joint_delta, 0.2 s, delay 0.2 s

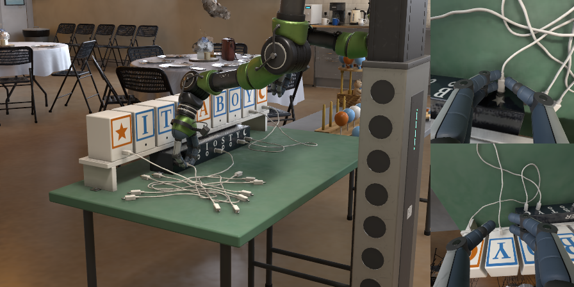R joints 2 -21 120 -39 -84 -88, 380 -299 993, 26 1 -97, 0 100 1, 22, tips 0 -20 146, 12 19 146, -12 19 147. L joints -10 -1 78 -33 -80 -75, 448 200 836, 5 -14 -99, 5 99 -14, 6, tips 0 12 144, 12 -10 146, -12 -13 146. Torso joints 813. Base. Camera -578 1659 1328, 52 -82 -24, -85 -53 -1

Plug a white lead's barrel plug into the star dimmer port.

R499503498500499500499t500500500i500500500 L503526471499507501494t500487494i500511495m500512495 B500500500
